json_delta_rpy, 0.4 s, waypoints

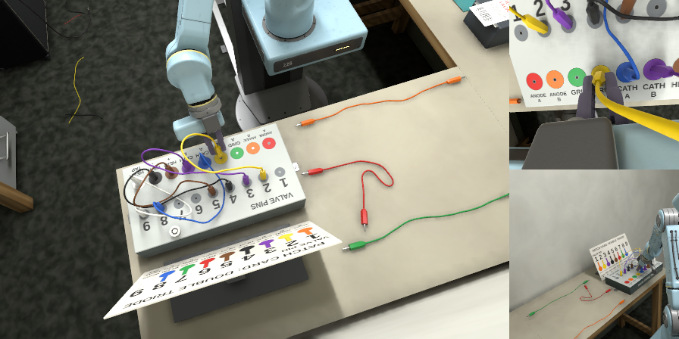R 481 -320 106, 52 4 -85, 7 -100 -1, 13. Camera 871 -313 780, -42 7 -91, 30 95 -7

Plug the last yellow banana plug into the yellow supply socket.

{"arm": {"position": {"x": -3.3, "y": -0.3, "z": -4.6}, "rotation": {"roll": 0.0, "pitch": -0.1, "yaw": 0.0}, "grip": 0.00}}
